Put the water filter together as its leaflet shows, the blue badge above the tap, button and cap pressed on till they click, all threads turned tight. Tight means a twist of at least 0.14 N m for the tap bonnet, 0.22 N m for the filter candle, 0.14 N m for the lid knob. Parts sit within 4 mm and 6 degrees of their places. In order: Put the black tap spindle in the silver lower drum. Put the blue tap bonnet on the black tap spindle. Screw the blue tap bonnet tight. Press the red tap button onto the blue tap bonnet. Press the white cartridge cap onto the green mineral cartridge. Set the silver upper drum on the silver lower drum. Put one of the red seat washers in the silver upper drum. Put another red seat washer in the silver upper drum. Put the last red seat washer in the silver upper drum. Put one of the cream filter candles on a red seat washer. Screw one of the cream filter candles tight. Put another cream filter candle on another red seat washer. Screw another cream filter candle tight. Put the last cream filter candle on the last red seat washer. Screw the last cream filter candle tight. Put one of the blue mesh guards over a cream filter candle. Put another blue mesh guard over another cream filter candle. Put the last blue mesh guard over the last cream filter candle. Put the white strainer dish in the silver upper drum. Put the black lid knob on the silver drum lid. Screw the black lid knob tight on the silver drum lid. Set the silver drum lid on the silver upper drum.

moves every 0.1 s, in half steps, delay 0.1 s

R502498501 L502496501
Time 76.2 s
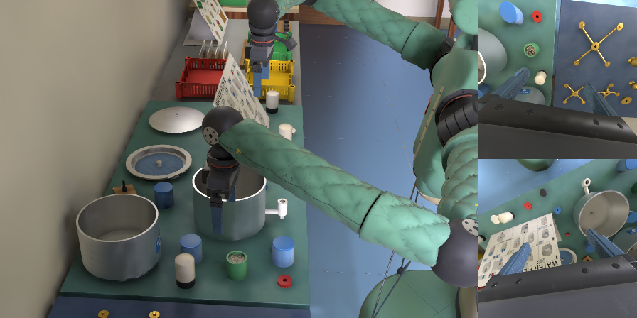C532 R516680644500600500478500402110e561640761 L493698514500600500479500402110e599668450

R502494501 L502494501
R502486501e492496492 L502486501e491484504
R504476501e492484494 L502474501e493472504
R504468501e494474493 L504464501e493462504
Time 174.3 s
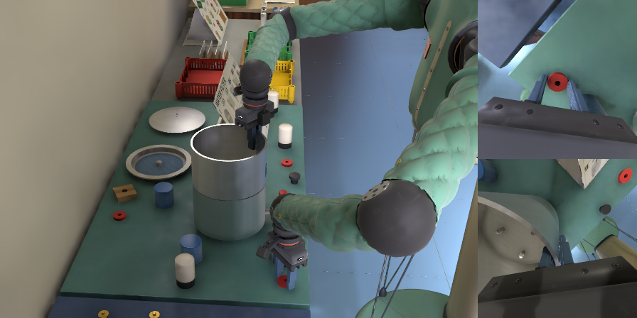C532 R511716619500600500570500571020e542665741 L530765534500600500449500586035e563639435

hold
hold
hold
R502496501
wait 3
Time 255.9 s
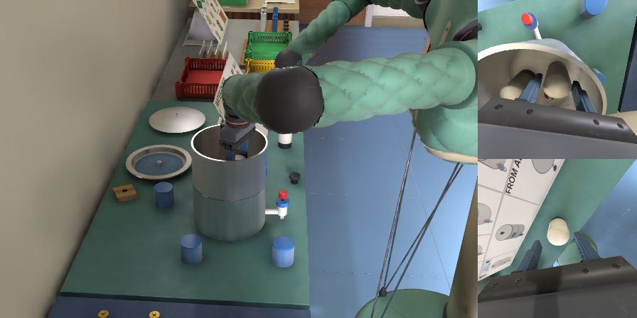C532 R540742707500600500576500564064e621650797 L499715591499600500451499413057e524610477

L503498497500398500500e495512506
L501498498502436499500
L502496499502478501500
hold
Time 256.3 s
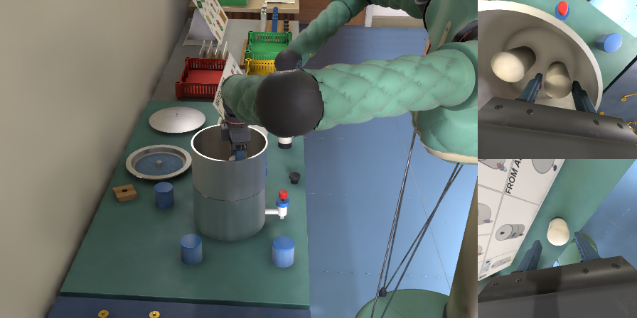C532 R540742707500600500576500564064e621650797 L499714591499600500518500402057e524611476

L501498498500500500479
hold
hold
hold
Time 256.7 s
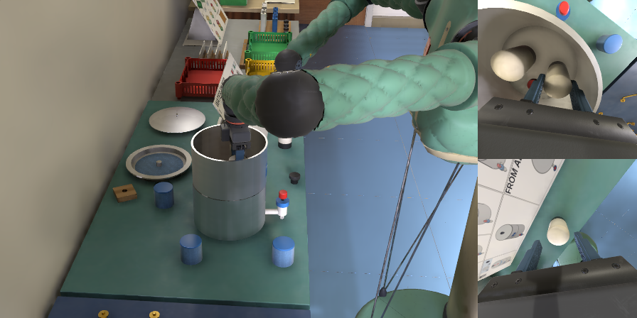C532 R540742707500600500576500564064e621650797 L499714591499600500519500402047e524611476

L502498499500508500500
L502500499500546500500e494500508
L502500499498588501500
L502500499498606501500e494496508
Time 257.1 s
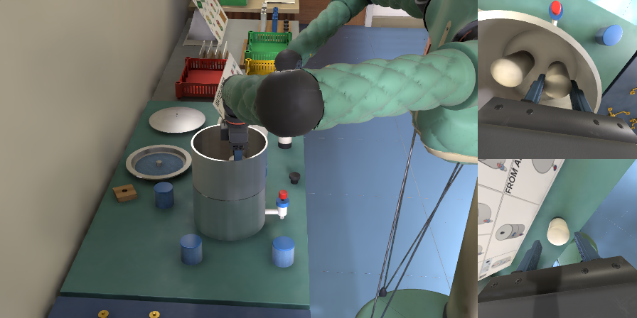C532 R540742707500600500576500564064e621650797 L499714591499600500496500400046e524611476

L503500497498610501500e495494510
L503500497498612501500
L501500498499610502500e495496510
L501500498499610502500
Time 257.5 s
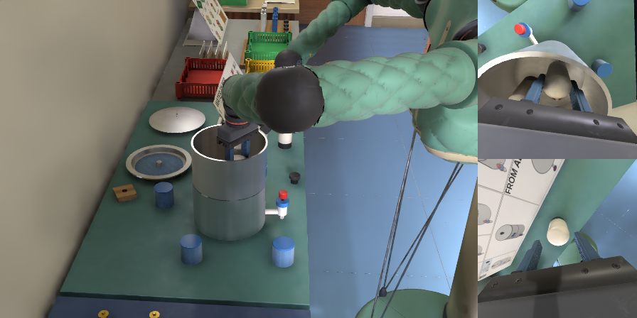C532 R540742707500600500576500564064e621650797 L500714591499600501431500427046e524610477

L501500498499610502500e493496512
L501500498499610502500
L501500496499608502500e495496510
L501500496499610502500
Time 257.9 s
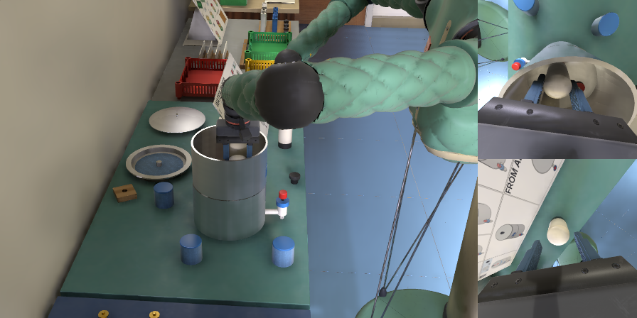C532 R540742707500600500576500564064e621650797 L500715591500600501401500511046e524608477

L499500496499612504500e495496510
L499500496499610504500
L499500496499608504500e495498510
L499500498501610504500
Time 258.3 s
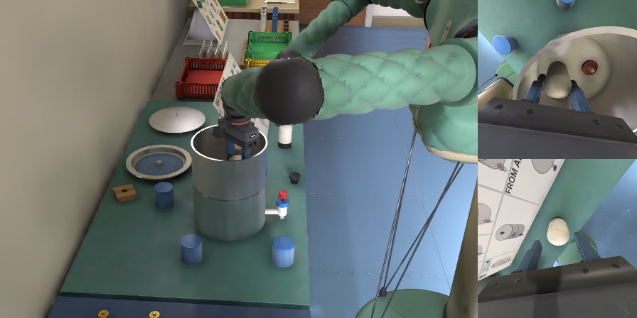C532 R540742707500600500576500564064e621650797 L500715591501600501440500580046e524607478

L499500498501612504500e496498507
L499500498501610504500
L498500499501608504500e495500510
L498500499501610502500
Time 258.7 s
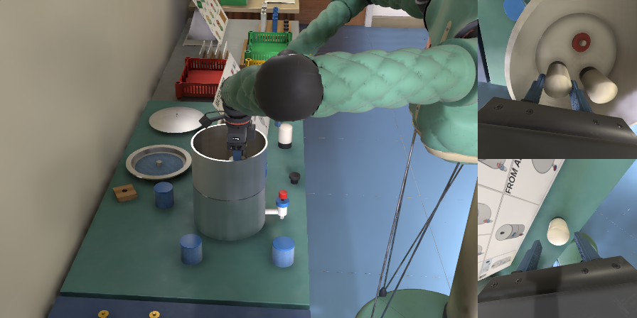C532 R540742707500600500576500564064e621650797 L500715591501600500518500598046e524605479

L499500498501610502500e493500512
L501500498501612502500
L502498499501602502500e495500510
L502498499501566502500
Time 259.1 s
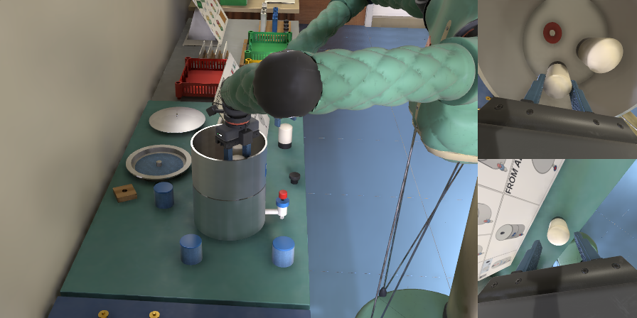C532 R540742707500600500576500564064e621650797 L500715591501600500584500554046e523604480

hold
L502498499501504502500
hold
hold
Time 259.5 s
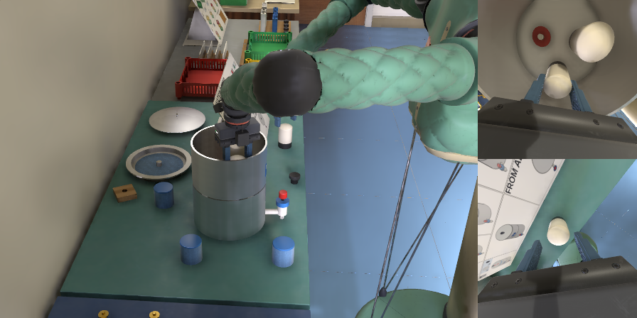C532 R540742707500600500576500564064e621650797 L500715591500600500593500537046e523604480

L502498499501498502510
hold
hold
hold
L502498499500492500500
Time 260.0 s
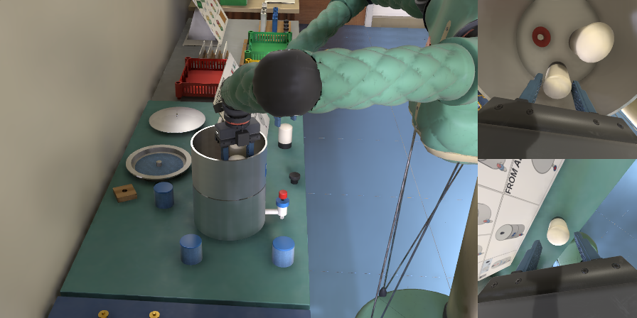C532 R540742707500600500576500564064e621650797 L500715591500600500593500537056e523604480

L501498498502454499500
L501498498502414501500e498508501
L503498497501394502500
L502496499500390500500e494506508
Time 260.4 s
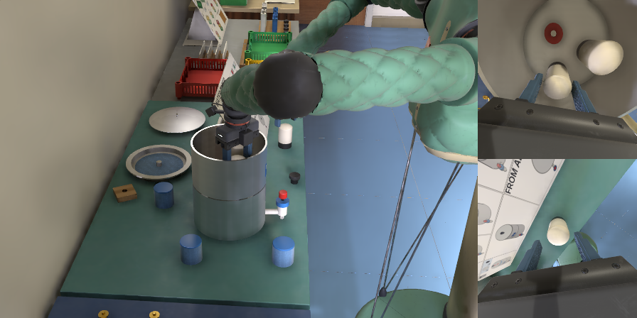C532 R540742707500600500576500564064e621650797 L500715591500600501569500572056e523604479

L502498499502390499500
L501498498502388499500e497508503
L503498497500390500500
L501496498500392500500e495508506
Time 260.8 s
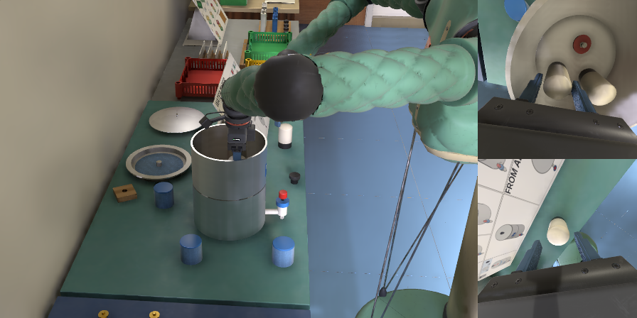C532 R540742707500600500576500564064e621650797 L500715591500600501493499600056e524605479

L501498498502392499500
L501498498502390499500e497510503
L503498497500392500500
L502496499500390500500e494510508
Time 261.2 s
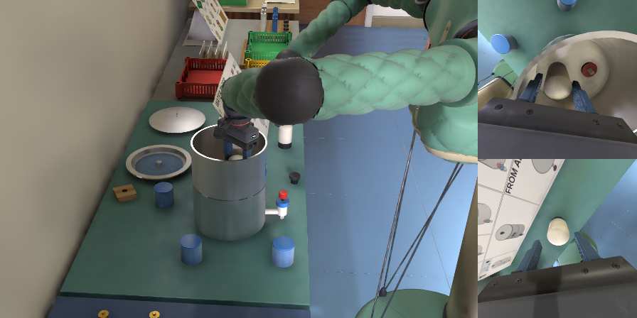C532 R540742707500600500576500564064e621650797 L500715591499600501423499564056e524606478

L502498499502388499500
L501498498502392499500e495510506
L503498497500390500500
L501496498500390500500e494510508
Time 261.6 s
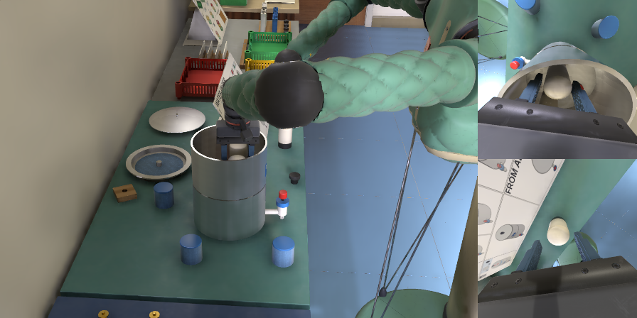C532 R540742707500600500576500564064e621650797 L500715591499600501400499497056e524608477

L503500497500390500500
L501498498502392501500e496512507
L502498499502390501500
L502496499502390499500e495512506
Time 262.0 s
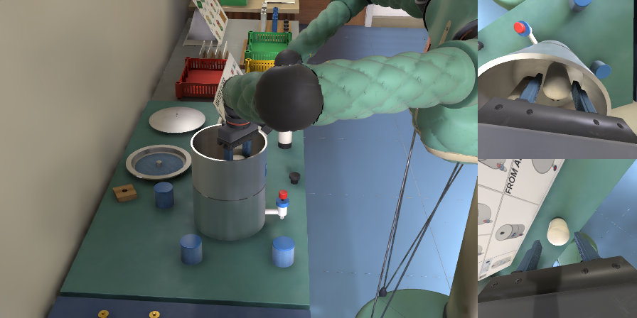C532 R540742707500600500576500564064e621650797 L499715591498600500442499419056e524609477

L503496497502390499500
L503498497500400500500e494512508
L503500497500436500500
L502498499500476500500
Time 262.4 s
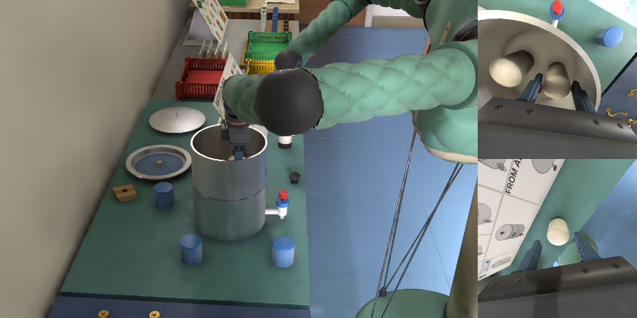C532 R540742707500600500576500564064e621650797 L500715591499600499513499401056e524611477

hold
L501496498502500499480
L501498498
hold
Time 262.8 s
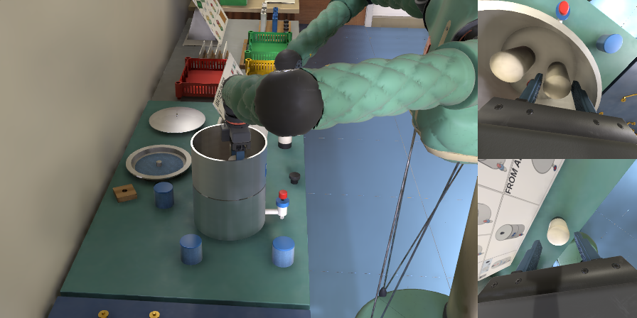C532 R540742707500600500576500564064e621650797 L500715591499600499518500402056e524611477

hold
L501498498498508501500
L501498498498544501500
L501500498498582501500e494498508
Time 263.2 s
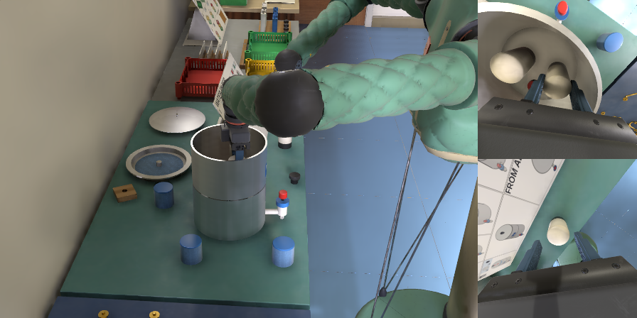C532 R540742707500600500576500564064e621650797 L499715591499600500516500401046e524611476

L501500498498602501500
L501500498499604502500e495494510
L501500498499604502500
L502500499499606502500e493494512
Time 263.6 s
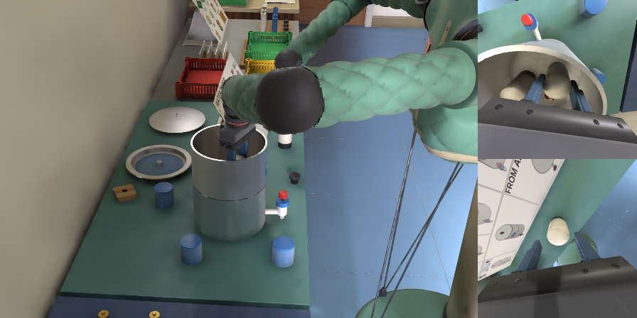C532 R540742707500600500576500564064e621650797 L499715591499600500449500414046e524610477

L502500499499606502500
L502500499499606502500e493494512
L502500499499604502500
L502500499499606504500e495496510
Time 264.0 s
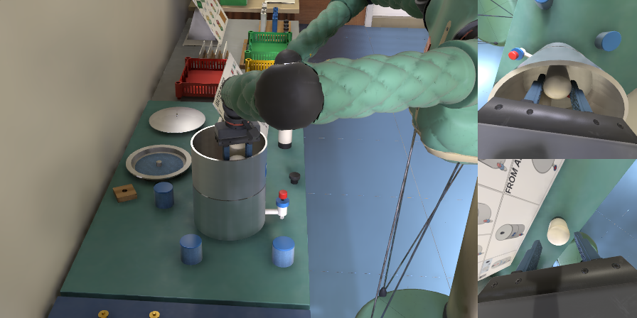C532 R540742707500600500576500564064e621650797 L499715591500600501401500485046e524608477

L502502499499606504500
L502504499499606504500e493498511
L502504499501604504500
L502506499501606504500e493502512
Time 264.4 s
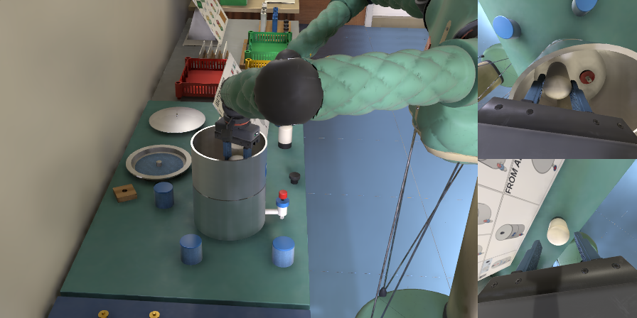C532 R540742707500600500576500564064e621650797 L499715591500600501419500559046e524607478

L504508499501606504500
L504508499501606504500e495504510
L504510499501606502500e494504508
L504512499501608502500e493506511
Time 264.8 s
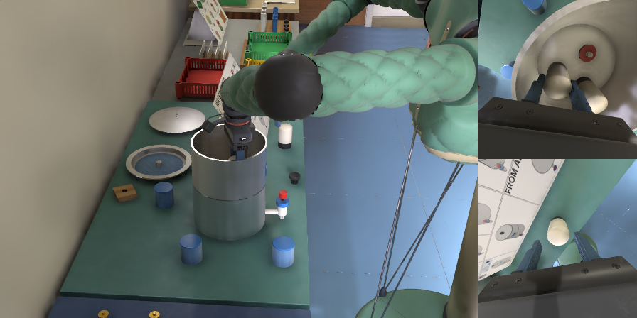C532 R540742707500600500576500564064e621650797 L499715591500600500485500599046e523605479

L504512499501606502500e493506511
L504512499501604502500e493508511
L504512499500586500500e491510513
L503512497500566500500e493510511
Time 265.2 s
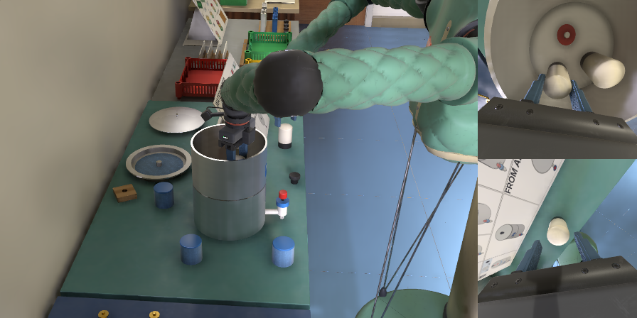C532 R540742707500600500576500564064e621650797 L499715591500600500558500581046e523604480

L503512497500546500500e493510511
L503512497500530500500
L503512497500518500500
hold
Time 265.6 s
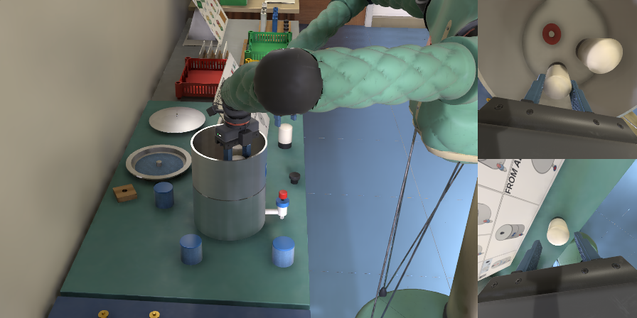C532 R540742707500600500576500564064e621650797 L499715591500600500580500560046e523603480

hold
hold
R502502499
R502506499
R502508501
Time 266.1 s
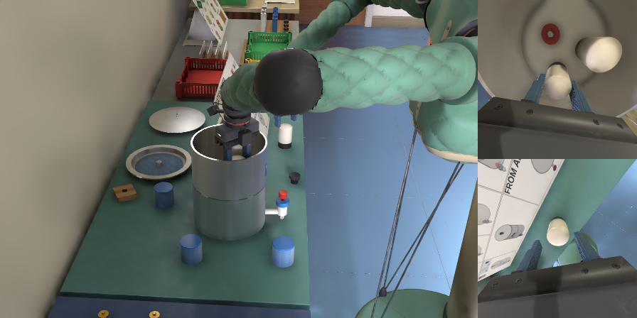C532 R540743707500600500576500564064e621650797 L499715591500600500581500559046e523604480

R502508501
R502508499
R501508498
R501508498
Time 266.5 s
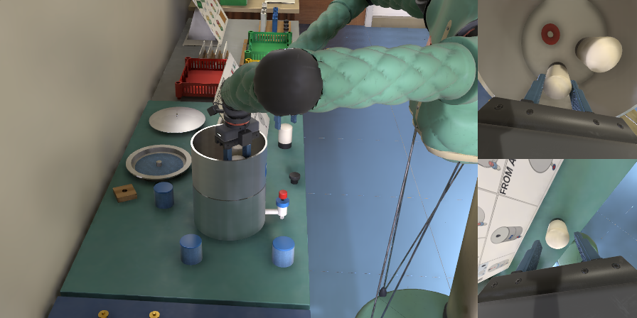C532 R540745708500600500576500564064e620651797 L499715591500600500581500559046e523604480

R504506499
R504502499
hold
hold
R501510498 L503504497
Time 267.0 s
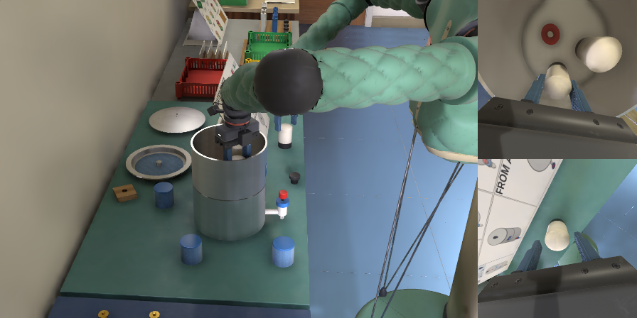C532 R541747708500600500576500564064e620652797 L499715591500600500581500559046e523604480

R501522498502500501500 L503500497500500500510
R504522499 L503498497
R504516499
hold
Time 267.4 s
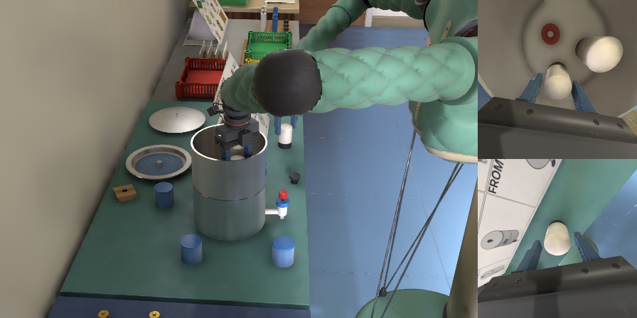C532 R541751708500600501576500564064e620654796 L499715591500600500581500559056e523604480

hold
hold
R501498498500500500460 L502498499
R499498498500500500460
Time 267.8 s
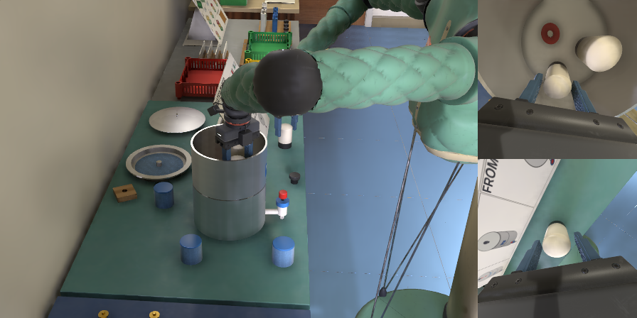C532 R541752708500600501576500564064e620654796 L500715591500600500581500559056e523603480

R500498500500500500460
R502498499500500500460
R504498499500500500490
R503498497500500500490
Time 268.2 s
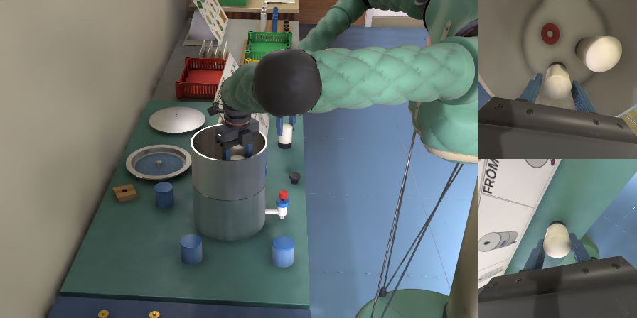C532 R541752708500600501576500564046e620654796 L500715591500600500581500559056e523603480

R501498498500500500490
R501498498
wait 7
L503498497
hold
hold
hold
R498466492500494500500 L501462498
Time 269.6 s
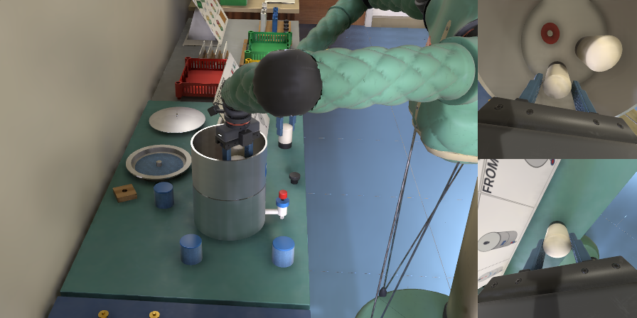C532 R541752708500600501576500564046e620654796 L500715591500600500581500559056e523604480

R493432483500482500500 L505426494e512464492
R482412462500454500500 L520402477e529450470
R471412440500428500500 L539406455500500500504e543456449
R463418426500414500500 L558442430e553478432
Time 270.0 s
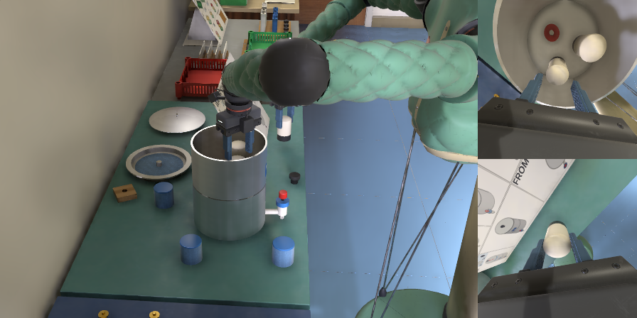C532 R539741704500600500564500577046e617652796 L501702589500600500581500559056e527596475

R460424422500408500500 L572488413500500500510e557506424
R460430424500410500500 L569544417e544534432
R461430426500410500500 L561580425500500500506e533550444
R461428428500410500500 L553600434e524560455
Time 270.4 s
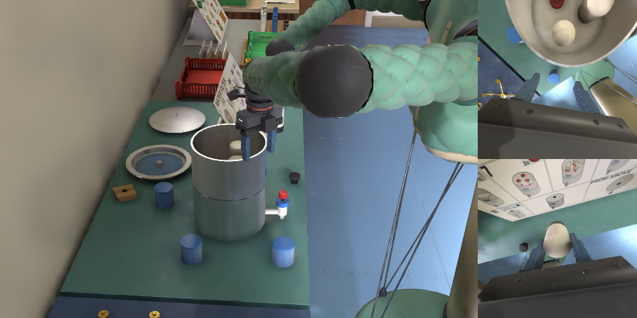C532 R531727690499600500513500599046e601654791 L513697575499600500581500559066e540595459

R463428428500410500500 L548602439e521562464
R463424426500408500500e404486454 L551606441e520562469
R463424426500410500500e406482451 L546608446
R463424426500410500500e409482448 L531608464
